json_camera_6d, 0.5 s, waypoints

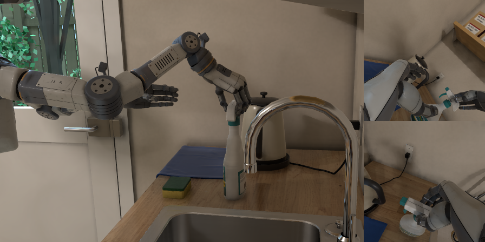R 144 -38 1270, 16 83 54, 95 3 -32, 23, tips 15 26 125, 21 64 125, 4 63 125, -12 63 122, -28 64 109. L -52 -79 1406, 81 17 -56, -58 28 -77, 80, tips 15 1 124, 21 -94 126, 4 -94 125, -12 -95 122, -28 -95 107. Camera 1443, -5 -97 -24
{"right": {"position": [0.144, -0.038, 1.270], "rotation": [0.285, -0.559, 0.779, 0.946, 0.030, -0.324], "gripper": 0.023, "thumb": [0.015, 0.026, 0.125], "index": [0.021, 0.064, 0.125], "middle": [0.004, 0.063, 0.125], "ring": [-0.012, 0.063, 0.122], "little": [-0.028, 0.064, 0.109]}, "left": {"position": [-0.052, -0.079, 1.406], "rotation": [-0.028, -0.946, -0.323, -0.580, 0.278, -0.765], "gripper": 0.080, "thumb": [0.015, 0.001, 0.124], "index": [0.021, -0.094, 0.126], "middle": [0.004, -0.094, 0.125], "ring": [-0.012, -0.095, 0.122], "little": [-0.028, -0.095, 0.107]}}

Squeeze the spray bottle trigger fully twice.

{"right": {"position": [0.144, -0.038, 1.270], "rotation": [0.285, -0.559, 0.779, 0.946, 0.030, -0.324], "gripper": 0.016, "thumb": [0.016, 0.031, 0.124], "index": [0.021, 0.059, 0.124], "middle": [0.004, 0.060, 0.124], "ring": [-0.012, 0.063, 0.121], "little": [-0.028, 0.058, 0.109]}, "left": {"position": [-0.013, -0.065, 1.373], "rotation": [-0.042, -0.970, -0.238, -0.510, 0.225, -0.830], "gripper": 0.080, "thumb": [0.015, 0.000, 0.125], "index": [0.021, -0.095, 0.126], "middle": [0.004, -0.094, 0.125], "ring": [-0.013, -0.095, 0.122], "little": [-0.028, -0.095, 0.107]}}
